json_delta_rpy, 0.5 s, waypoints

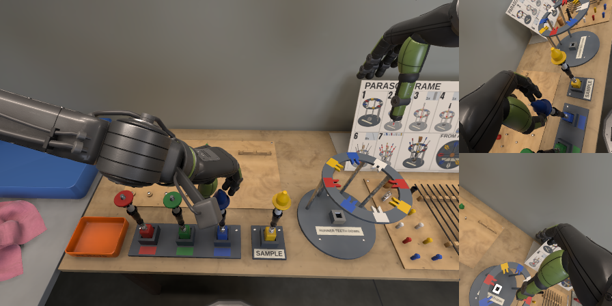R 423 -253 412, 0 0 -100, 100 0 0, 96, tips 15 -12 123, 21 106 124, 4 106 125, -13 107 122, -28 104 102. L 325 18 240, 0 0 -100, -69 73 0, 30, tips 15 -24 124, 24 -69 126, 6 -69 125, -10 -40 66, -21 -39 59. Base. Head 0 49. Camera 100 -1 621, 66 0 -75, 0 -100 0

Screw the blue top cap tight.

{"right": {"position": {"x": 0.2, "y": -1.2, "z": -0.3}}, "left": {"position": {"x": -0.7, "y": -0.8, "z": 1.3}, "rotation": {"roll": -0.5, "pitch": 0.2, "yaw": 51.6}, "grip": 0.21, "thumb": {"thumb_x": 0.0, "thumb_y": -5.0, "thumb_z": 0.0}, "index": {"index_x": 0.0, "index_y": 6.0, "index_z": 0.0}, "middle": {"middle_x": 0.0, "middle_y": 5.0, "middle_z": 0.0}, "ring": {"ring_x": 0.0, "ring_y": 0.0, "ring_z": -0.1}, "little": {"little_x": 0.2, "little_y": 0.1, "little_z": 0.0}}, "base": {"forward": 0.0, "left": 0.1, "turn_left": 0.0}}
